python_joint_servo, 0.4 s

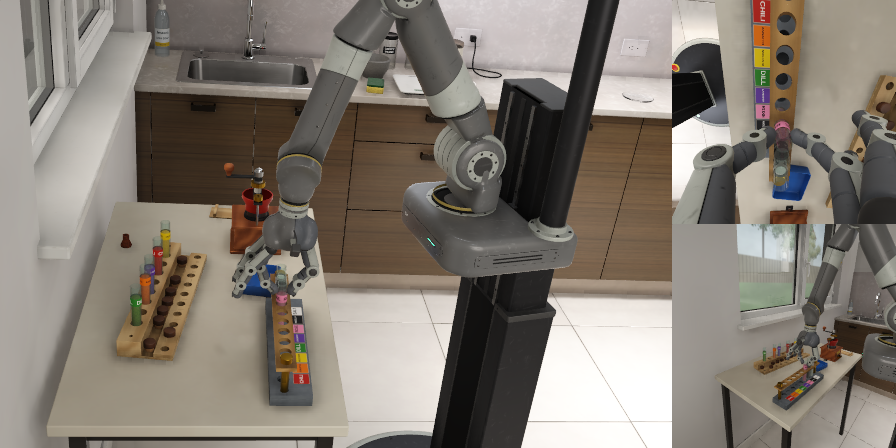R joints 2 24 -5 138 2 17 -4, 427 -47 138, 6 -2 -100, 97 -23 6, 16, tips 0 -22 175, 30 95 176, 0 18 178, -30 95 176. Torso joints 873. Base. Camera 887 1380 1059, -33 -83 -45, -94 33 9
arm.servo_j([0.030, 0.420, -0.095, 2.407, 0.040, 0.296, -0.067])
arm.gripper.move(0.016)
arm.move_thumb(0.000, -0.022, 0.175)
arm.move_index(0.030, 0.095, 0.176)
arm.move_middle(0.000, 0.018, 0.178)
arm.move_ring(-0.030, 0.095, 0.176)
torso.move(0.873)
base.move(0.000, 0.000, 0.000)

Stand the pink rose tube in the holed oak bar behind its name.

arm.servo_j([0.030, 0.420, -0.095, 2.408, 0.040, 0.295, -0.067])
arm.gripper.move(0.020)
arm.move_thumb(0.000, -0.024, 0.175)
arm.move_middle(0.000, 0.020, 0.178)
